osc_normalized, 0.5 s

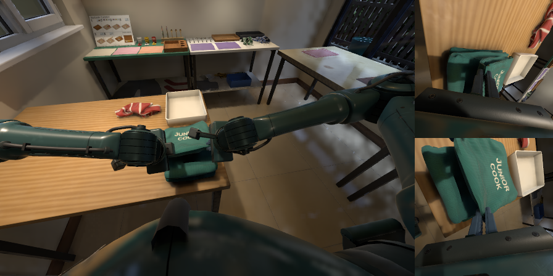R 436 -80 926, 57 20 -80, 82 -6 57, 8. L 431 69 927, 57 -6 -82, 82 2 57, 6. Base. Head -10 46. Camera 109 -14 1313, 68 -12 -72, -17 -99 0

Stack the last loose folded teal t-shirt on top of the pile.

[-0.234, 0.000, -0.241, 0.000, 0.000, 0.000, 0.89, -0.233, 0.003, -0.240, 0.000, 0.000, 0.000, 0.92, 0.000, 0.000, 0.000, 0.000, 0.000]
